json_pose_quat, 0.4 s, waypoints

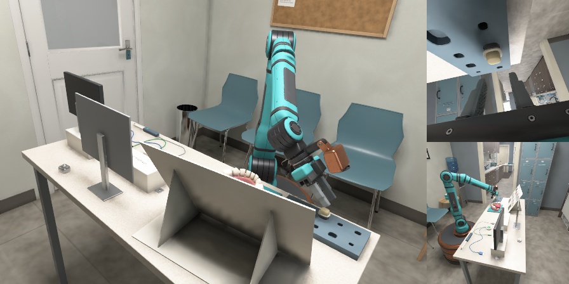R 538 352 82, 15 74 -66, -98 19 0, 37. Base. Camera 1334 379 569, -80 -42 -42, -49 87 7
{"arm": {"position": [0.538, 0.352, 0.082], "rotation": [0.320, -0.579, 0.703, 0.262], "gripper": 0.037}, "base": [0.000, 0.000, 0.000]}

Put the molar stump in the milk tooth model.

{"arm": {"position": [0.537, 0.351, 0.049], "rotation": [0.319, -0.579, 0.703, 0.263]}}
